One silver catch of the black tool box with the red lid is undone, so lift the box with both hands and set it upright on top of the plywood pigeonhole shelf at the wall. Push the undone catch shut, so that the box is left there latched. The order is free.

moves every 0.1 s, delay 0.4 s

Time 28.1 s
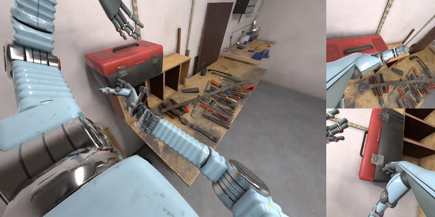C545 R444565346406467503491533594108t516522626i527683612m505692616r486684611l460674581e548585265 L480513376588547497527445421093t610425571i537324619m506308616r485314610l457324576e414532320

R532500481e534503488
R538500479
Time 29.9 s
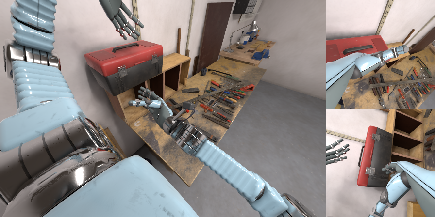C545 R475566330406467503491533594108t516522626i527683612m505692617r486684611l460674581e576592248 L480513376588547497527445421093t610425571i537324619m506308616r485314610l457324576e414532320

hold
hold
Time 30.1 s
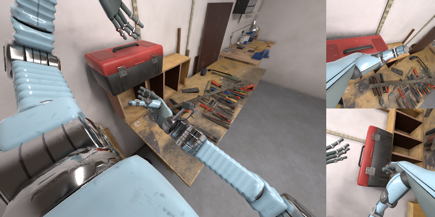C545 R474566330406467503491533594108t516522626i527683612m505692617r486684611l460674581e576592248 L480513376588547497527445421093t610425571i537324619m506308616r485314610l457324576e414532320

hold
hold
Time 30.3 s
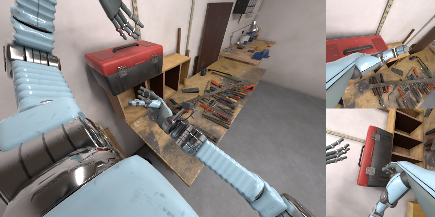C545 R474566330406467503491533594108t516522626i527683612m505692617r486684611l460674581e576592248 L480513376588547497527445421093t610425571i537324619m506308616r485314610l457324576e414532320

hold
hold
